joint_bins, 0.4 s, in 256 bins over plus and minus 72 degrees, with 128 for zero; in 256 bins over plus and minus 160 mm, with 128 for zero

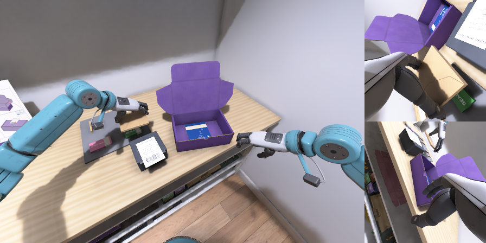R joints 12 59 -8 131 66 -60 -22, 431 -246 903, 27 0 -96, 52 84 14, 60, tips 15 9 125, 21 84 126, 4 84 126. L joints 56 42 -41 100 59 -67 -31, 590 216 918, 34 17 -93, -46 89 -1, 96, tips 15 18 120, 21 -108 123, 4 -106 126. Torso joints 270. Base. Head 0 46. Camera 163 0 1326, 70 0 -72, 0 -100 0

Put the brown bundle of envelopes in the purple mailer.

128 128 128 128 128 128 128 159 128 128 128 128 128 128 128 128 128 127 126 125 158 121 115 149 253 128 128 128 128 128 128 128 128 128 128 128 128 128 128 128
